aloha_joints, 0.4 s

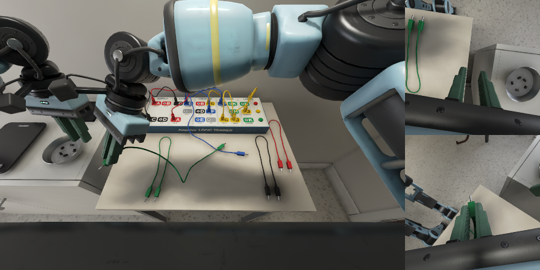R joints 135 -6 -101 82 -37 58 -66, 347 204 983, -46 45 -76, 68 73 1, 11. L joints 131 61 -94 111 -71 105 -135, 415 321 961, -28 3 -96, 11 99 0, 22. Torso joints 372. Base. Head 0 54. Camera 200 0 1264, 59 0 -81, 0 -100 0
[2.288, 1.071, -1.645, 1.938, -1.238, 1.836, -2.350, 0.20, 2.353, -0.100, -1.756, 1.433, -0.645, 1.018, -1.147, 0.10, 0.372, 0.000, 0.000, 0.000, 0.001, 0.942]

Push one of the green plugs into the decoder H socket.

[2.289, 1.071, -1.644, 1.938, -1.238, 1.836, -2.350, 0.20, 2.534, -0.062, -1.650, 1.381, -0.583, 1.242, -1.107, 0.00, 0.372, 0.000, 0.000, 0.000, 0.000, 0.941]
